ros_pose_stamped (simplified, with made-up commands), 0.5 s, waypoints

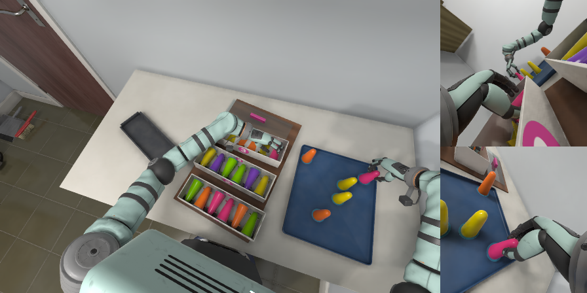R 581 -434 77, 0 0 -100, 83 56 0, 17, tips 13 25 105, 18 54 106, 3 54 105. L 580 -93 55, -5 -63 -78, 4 78 -63, 33, tips 12 -14 105, 18 -59 105, 3 -59 105. Base. Camera 237 -29 760, 39 17 -91, 31 -95 -5
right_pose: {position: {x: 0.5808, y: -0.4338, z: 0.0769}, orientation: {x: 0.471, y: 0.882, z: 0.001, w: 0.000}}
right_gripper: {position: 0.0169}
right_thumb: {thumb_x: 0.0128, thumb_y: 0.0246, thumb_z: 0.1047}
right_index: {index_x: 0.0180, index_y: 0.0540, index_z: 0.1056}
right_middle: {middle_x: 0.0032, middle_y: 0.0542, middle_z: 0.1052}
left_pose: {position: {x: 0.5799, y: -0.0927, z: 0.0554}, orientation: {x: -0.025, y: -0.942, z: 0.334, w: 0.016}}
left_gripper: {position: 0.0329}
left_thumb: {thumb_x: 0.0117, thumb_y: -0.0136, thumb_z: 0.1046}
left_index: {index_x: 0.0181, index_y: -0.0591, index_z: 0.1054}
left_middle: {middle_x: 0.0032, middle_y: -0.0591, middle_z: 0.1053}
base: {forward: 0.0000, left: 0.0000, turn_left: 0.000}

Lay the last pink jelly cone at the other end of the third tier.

right_pose: {position: {x: 0.5582, y: -0.3972, z: 0.1718}, orientation: {x: 0.466, y: 0.880, z: 0.086, w: -0.012}}
right_gripper: {position: 0.0020}
right_thumb: {thumb_x: 0.0146, thumb_y: 0.0369, thumb_z: 0.1009}
right_index: {index_x: 0.0175, index_y: 0.0464, index_z: 0.1043}
right_middle: {middle_x: 0.0034, middle_y: 0.0506, middle_z: 0.1040}
left_pose: {position: {x: 0.5801, y: -0.0905, z: 0.1363}, orientation: {x: 0.034, y: -0.947, z: 0.315, w: 0.055}}
left_gripper: {position: 0.0320}
left_thumb: {thumb_x: 0.0118, thumb_y: -0.0134, thumb_z: 0.1046}
left_index: {index_x: 0.0181, index_y: -0.0590, index_z: 0.1054}
left_middle: {middle_x: 0.0031, middle_y: -0.0591, middle_z: 0.1053}
base: {forward: 0.0001, left: -0.0001, turn_left: 0.000}
